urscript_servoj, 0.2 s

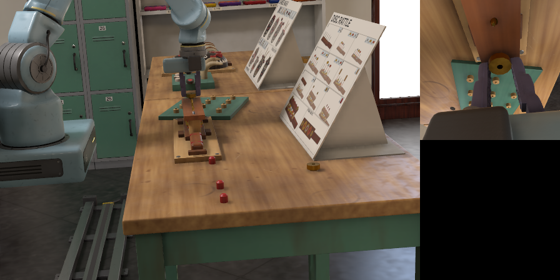R joints -50 33 -40 122 24 43 63, 454 139 89, 0 0 -100, -100 -2 0, 24. Torso joints 505. Base. Camera 386 -1626 405, 5 97 -25, 100 -7 -6
servoj([-0.8716, 0.5718, -0.6932, 2.1291, 0.4184, 0.7539, 1.1032])
rq_move(169)
set_torso([0.505])
set_base([0.000, 0.000, 0.0000])

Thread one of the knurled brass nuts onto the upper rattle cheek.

servoj([-0.9612, 0.6272, -0.8416, 2.1347, 0.5335, 0.8198, 1.4338])
rq_move(254)
set_base([0.000, 0.000, 0.0001])
